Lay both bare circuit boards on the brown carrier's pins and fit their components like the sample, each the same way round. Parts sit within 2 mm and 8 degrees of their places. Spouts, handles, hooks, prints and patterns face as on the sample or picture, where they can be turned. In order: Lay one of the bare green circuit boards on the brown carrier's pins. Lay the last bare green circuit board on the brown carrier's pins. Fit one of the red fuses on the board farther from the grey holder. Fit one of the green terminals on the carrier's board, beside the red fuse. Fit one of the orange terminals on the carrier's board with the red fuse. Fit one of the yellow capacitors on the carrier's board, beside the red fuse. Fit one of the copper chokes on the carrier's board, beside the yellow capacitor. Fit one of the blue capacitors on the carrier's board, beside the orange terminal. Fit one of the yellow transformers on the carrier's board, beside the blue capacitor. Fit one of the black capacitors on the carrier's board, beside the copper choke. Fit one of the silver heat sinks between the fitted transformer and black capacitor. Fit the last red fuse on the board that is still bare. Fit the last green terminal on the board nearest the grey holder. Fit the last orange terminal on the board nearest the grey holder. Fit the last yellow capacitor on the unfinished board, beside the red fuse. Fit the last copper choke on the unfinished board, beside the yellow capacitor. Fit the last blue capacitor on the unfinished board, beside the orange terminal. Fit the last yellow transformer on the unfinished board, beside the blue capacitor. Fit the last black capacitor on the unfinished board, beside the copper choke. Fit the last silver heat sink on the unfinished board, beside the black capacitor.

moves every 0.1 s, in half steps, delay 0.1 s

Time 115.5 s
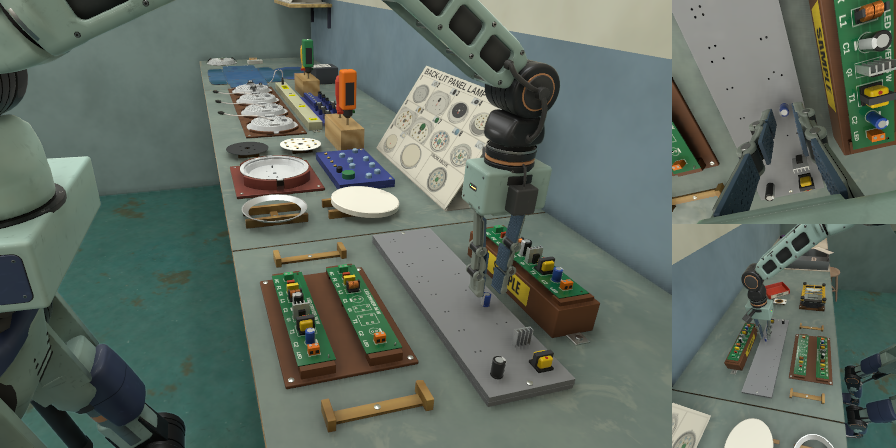C526 R557602408500600501597500525024e484486386

hold
R500514500
R500528500
R500528500
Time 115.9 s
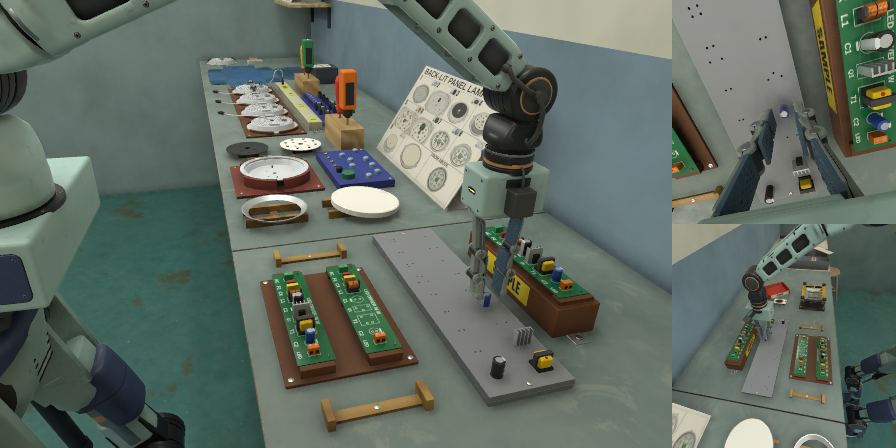C526 R556604408500600500597499525024e484486386

R500518500
R500510500
R500504500
hold
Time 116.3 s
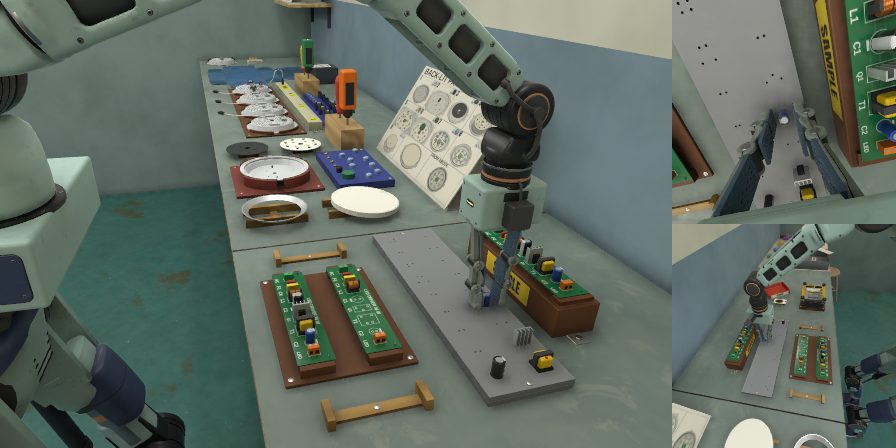C526 R557607408501600500597499525024e485489386

R500500500500500500482
R500500500
hold
hold
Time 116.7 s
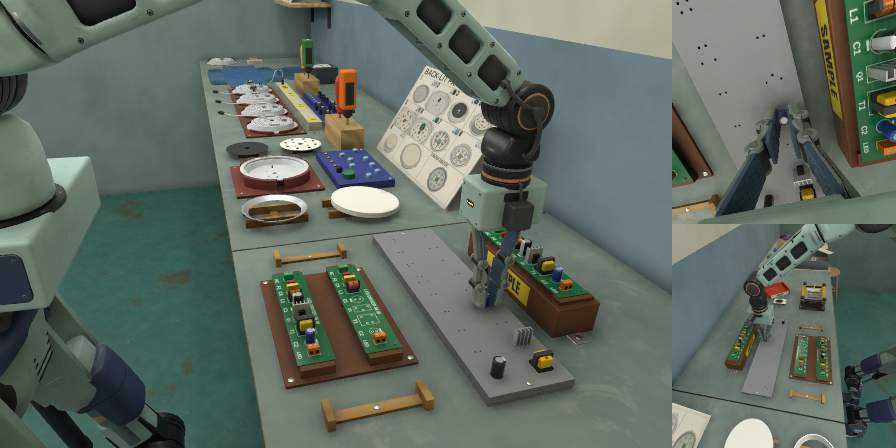C526 R557607408500600500597499525012e485489386

hold
hold
hold
hold
R500488500
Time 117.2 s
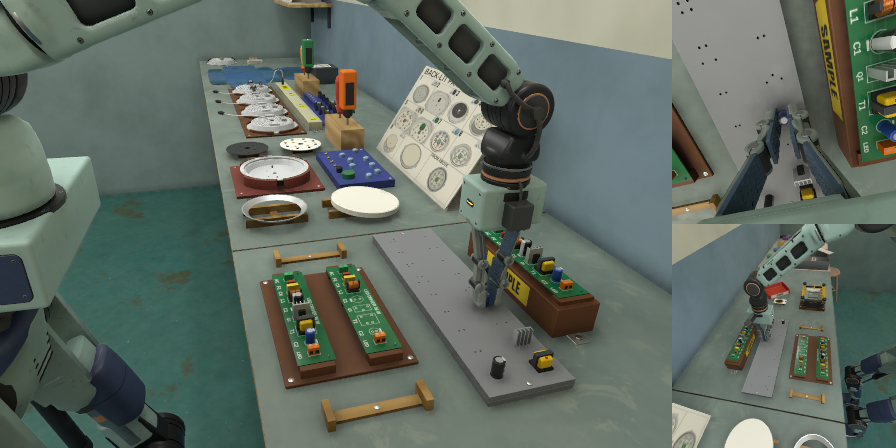C526 R556607408501600500597499525011e485489386

R498476499
R493466497500502500500
R485464494500508500500
R476468490499524502500e480460507
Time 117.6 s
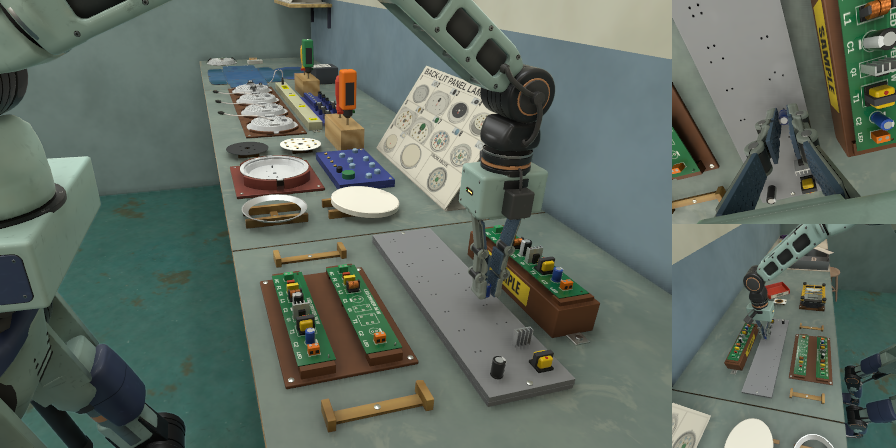C526 R556602408501600501597499524011e484485386

R469474487499542502500
R464480487500566500500
R461484485500584500500
R461488485501594503500
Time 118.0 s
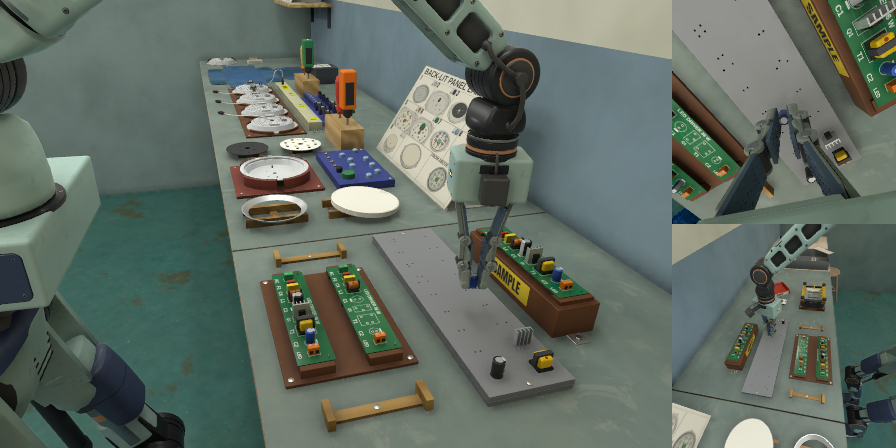C526 R549596405501600500599499485011e479476387

R461492485501600503500
R459496484499604502500
R459496484499604502500
R460498483500602500500
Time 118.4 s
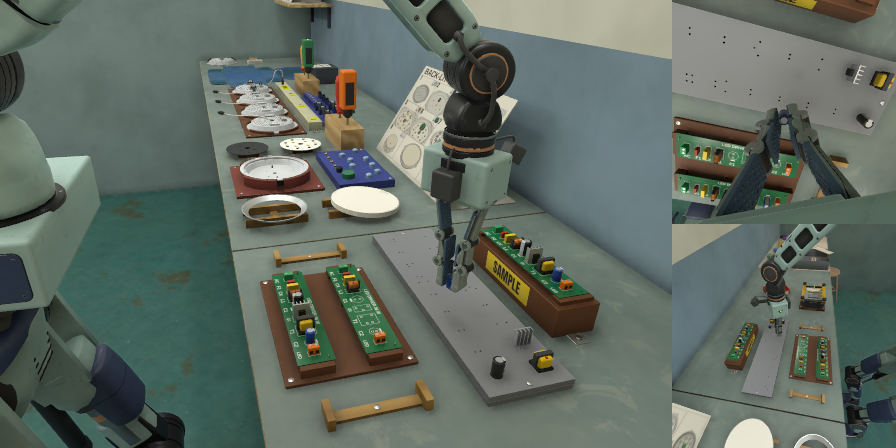C526 R540595401500600500562500421011e473469392

R460498483500600500500
R459500484499600502500
R461500485499602502500
R460502483499602502500
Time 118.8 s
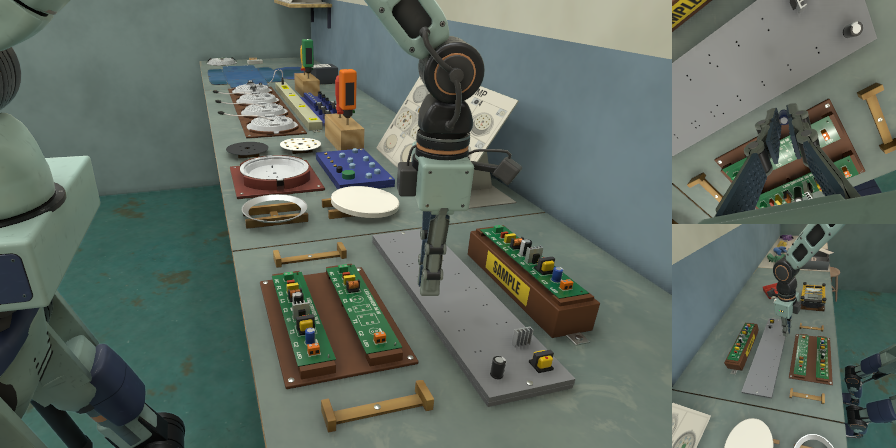C526 R531595397500600500490500401011e468464397

R460502483499602502500
R459506484499602502500e481494535
R461508485497596501500
R462512486498582499500
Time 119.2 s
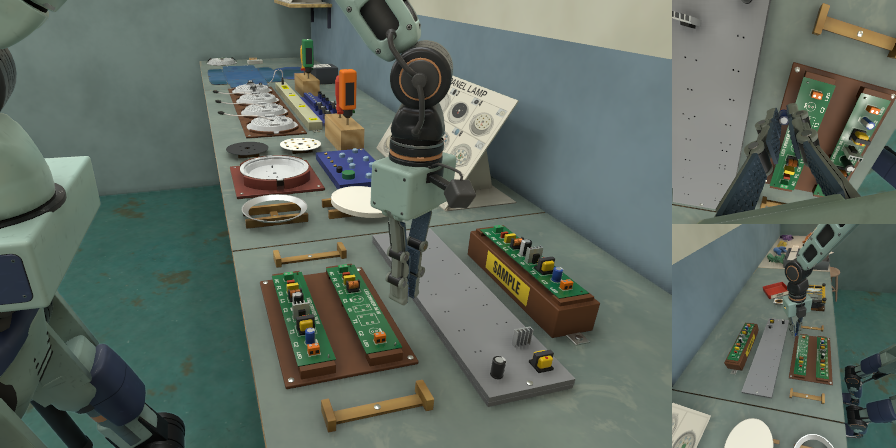C526 R522595394500600500423500436011e464461403

R465514485500564500500
R467522486500542500500
R474528489500520500500
R483528495500508500500
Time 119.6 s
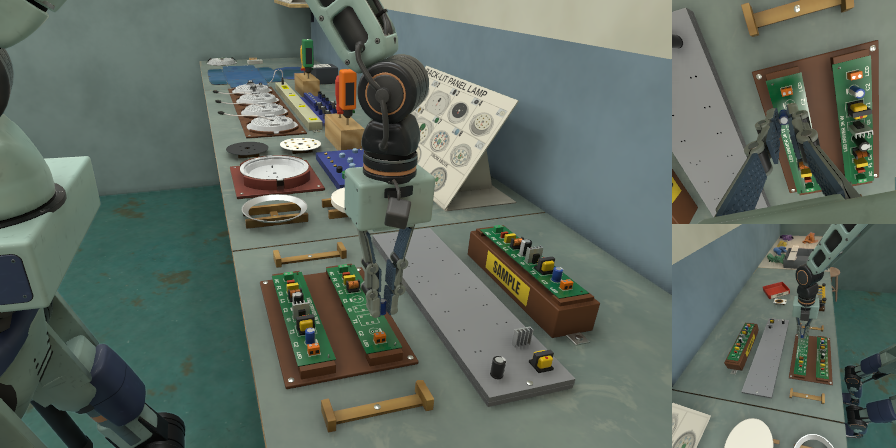C526 R515599390500600500404500473011e462461407

R494522499
R500512500
R500504500
hold
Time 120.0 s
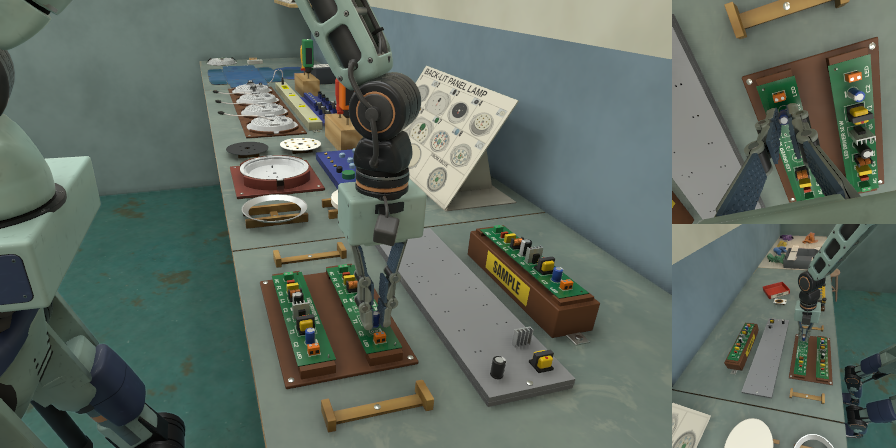C526 R514603390500600500403500475011e464462406

hold
R500502500
R500506500
R500512500
R500516500
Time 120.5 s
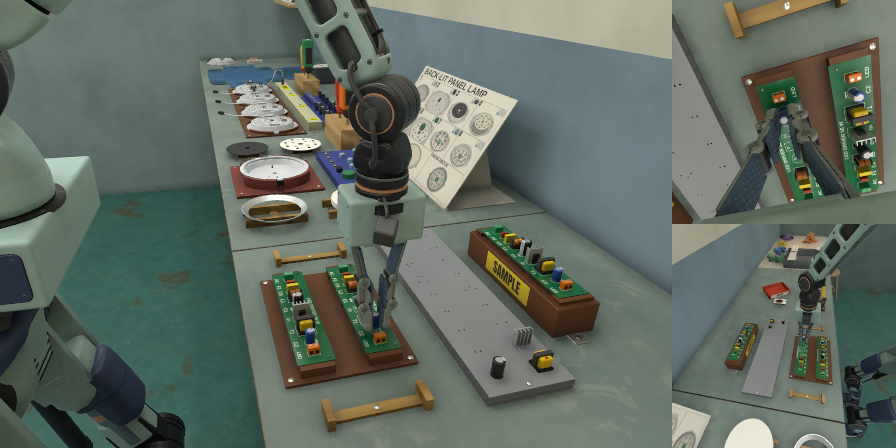C526 R513604390500600500403500474011e464463406

hold
hold
hold
R500502500500500500510
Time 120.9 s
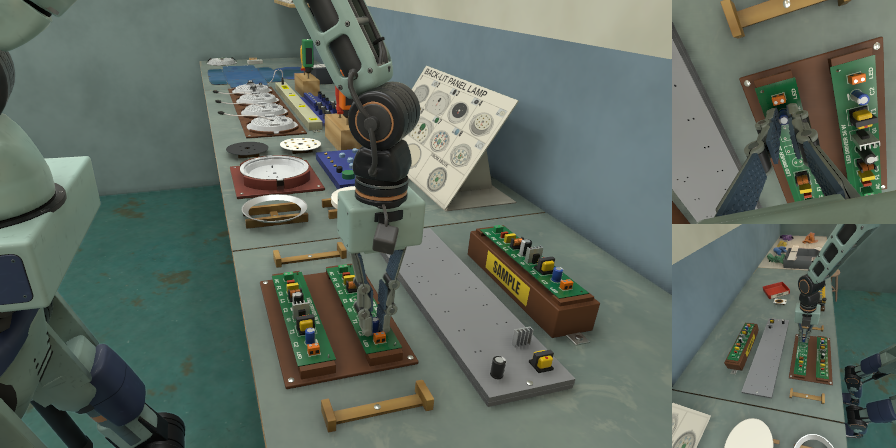C526 R513606390500600500403500474011e465464406

hold
R502500501
hold
R500492500
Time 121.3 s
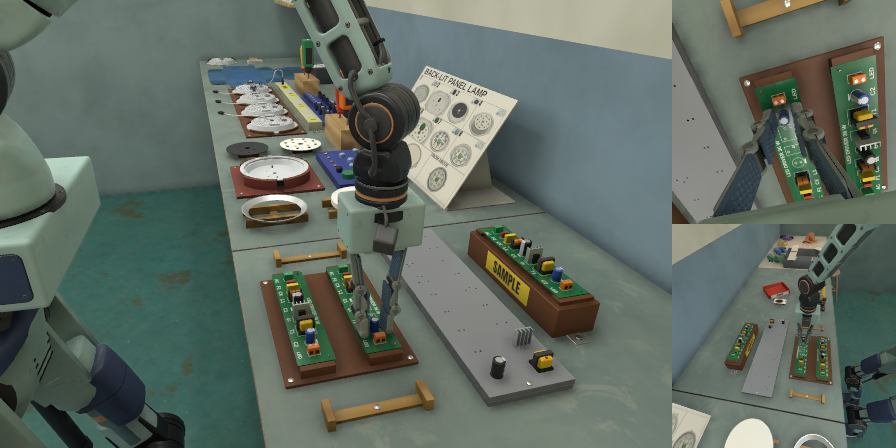C526 R514606390500600500403500474021e465464406

R500478500
R511468496500500500515
R527464492
R558470481
